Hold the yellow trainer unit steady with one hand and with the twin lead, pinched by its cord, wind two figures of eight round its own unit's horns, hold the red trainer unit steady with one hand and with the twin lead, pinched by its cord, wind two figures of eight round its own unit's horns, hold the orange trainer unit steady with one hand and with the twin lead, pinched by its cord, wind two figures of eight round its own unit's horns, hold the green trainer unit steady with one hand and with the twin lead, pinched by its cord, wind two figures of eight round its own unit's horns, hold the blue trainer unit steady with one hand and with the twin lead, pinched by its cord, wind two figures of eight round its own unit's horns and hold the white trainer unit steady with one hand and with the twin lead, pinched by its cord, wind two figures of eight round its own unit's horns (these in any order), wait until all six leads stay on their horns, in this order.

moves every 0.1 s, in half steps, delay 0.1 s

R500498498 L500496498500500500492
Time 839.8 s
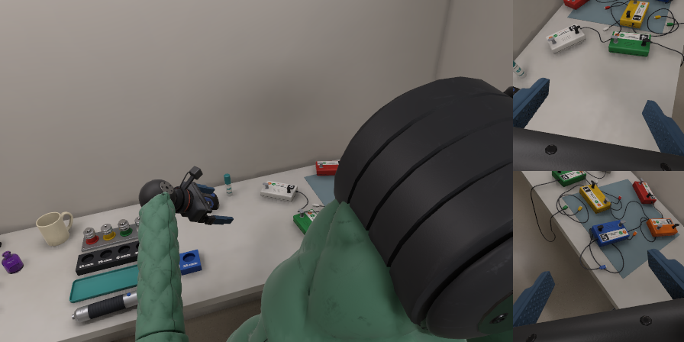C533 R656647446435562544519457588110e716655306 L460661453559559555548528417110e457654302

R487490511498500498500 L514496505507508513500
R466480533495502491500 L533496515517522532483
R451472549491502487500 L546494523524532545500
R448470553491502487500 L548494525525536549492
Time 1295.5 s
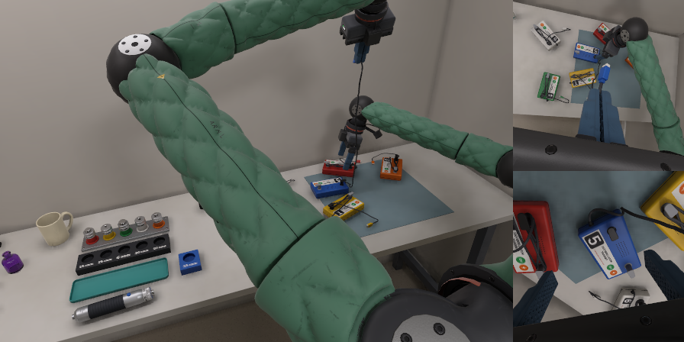C533 R565685539473596496496495400102e667644449 L559572479501587548598489517001e451542389

R443522470505474511500
R450516475505478509500
R473506485504488504500
hold
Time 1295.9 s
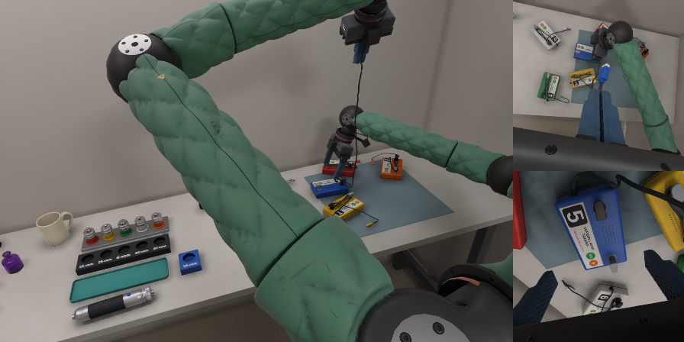C533 R552690534468594494517499401102e662649448 L558572480501588548598489517001e451542389

hold
hold
hold
hold
R496496496 L500498498
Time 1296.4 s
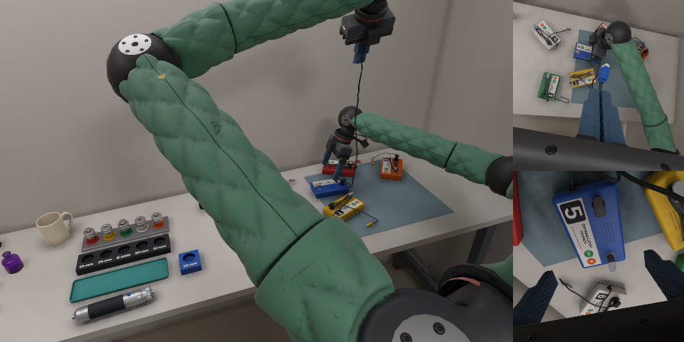C533 R551691533467594494518500402102e661649448 L559572480501588548598489517001e451542389

hold
hold
hold
R500532498
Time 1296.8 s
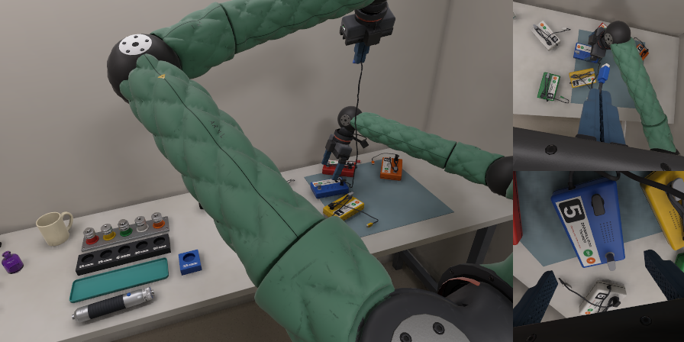C533 R551691533467594494518500402102e661649448 L559572480501588548598489517001e451542390

R502564498500500502500
R502578496e475526491
R500560498
R500548498
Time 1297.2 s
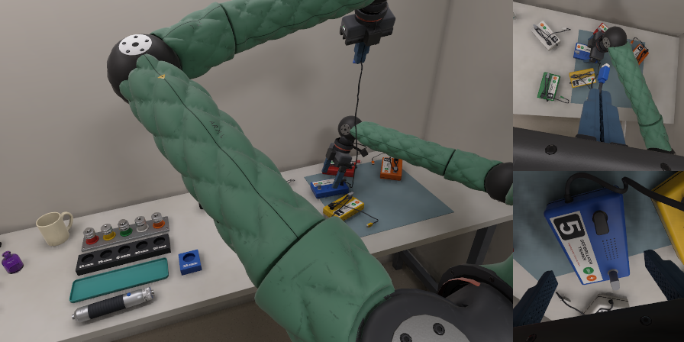C533 R551702533466594493518500402102e660653446 L559572480501588548598489517001e451542390

R500536498
R500514498
hold
R500496498
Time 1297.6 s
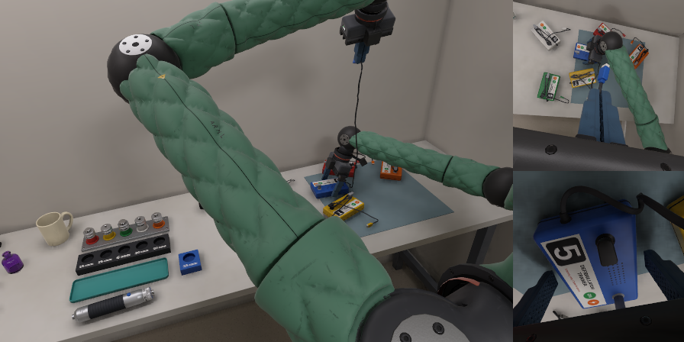C533 R551710533466594494518500402102e659656445 L559572480501588548598489517001e451542390

R500496498500500500466
hold
hold
hold
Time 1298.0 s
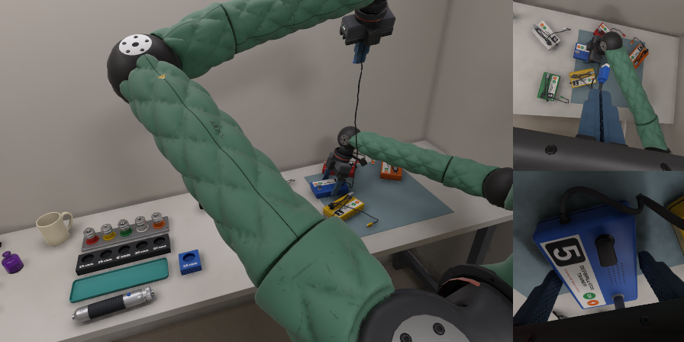C533 R551710533466594493518500402080e659656445 L559572480501588548598489517001e451542390

hold
hold
R500464498 L500470496
R500430498 L500442496
R500400498 L500420496e518474500
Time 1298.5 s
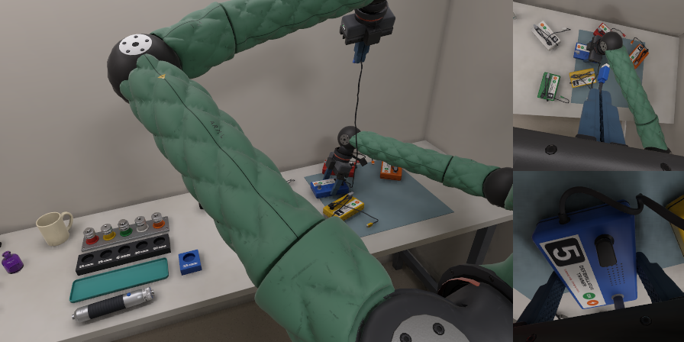C533 R551710533466594493518500402079e659656445 L559572480501588548598489517001e451541389

R497392494500502500500 L497412492
R482398482500508498500 L479416486500498500500
R465420466498516496500 L456430477500498502500
R443458448499526494500e465492506 L427454466498496504500e463498466
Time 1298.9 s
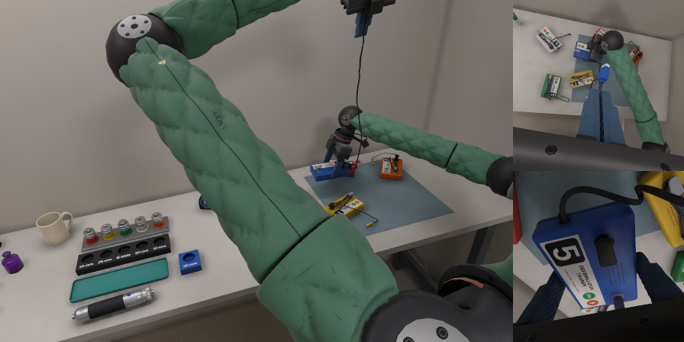C533 R550687532467594495516500401079e661649449 L557553479500588548598490518001e453534387

R426482436499534494500e460504500 L408474456498496504500e448506455
R419494429499536494500 L400484452498496504500e441514450
R423496430498536496500 L401486450498496504500e441518450
R427496432500536498500 L406484452497494506500e447516450
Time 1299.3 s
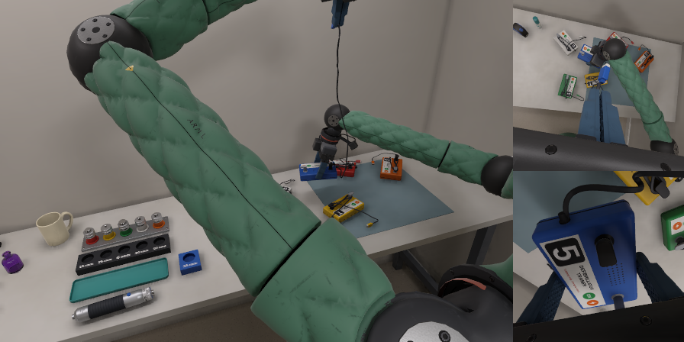C533 R538682522470595500496499400079e656649449 L542547473498588547598492520001e442533376

R427496430500538498500 L408484452e447518448
R427496428500538498500 L408484452497496506500e449522449
R425496430500538498500 L408484452497496506500e453522449
R423498430502538498500 L408486454497494506500e455522447
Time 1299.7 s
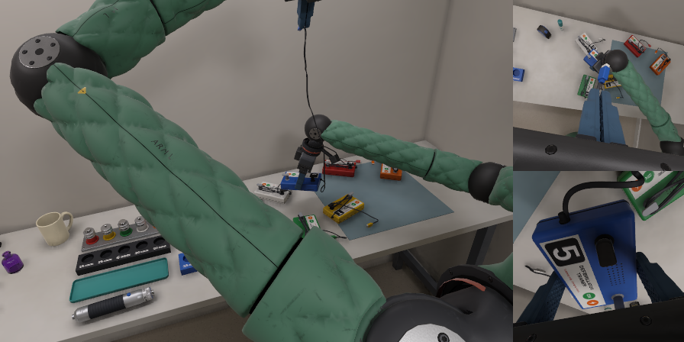C533 R520682506474596509466499406079e647653447 L519544462493589546597496523001e430535362

R425496432502536500500 L408486454497494506500e459524450
R427496430502536500500 L408484454497496506500e459524446
R427496430502538502500 L408482454497496506500e462524444
R427496430504538502500 L410482453497494506500e463524446
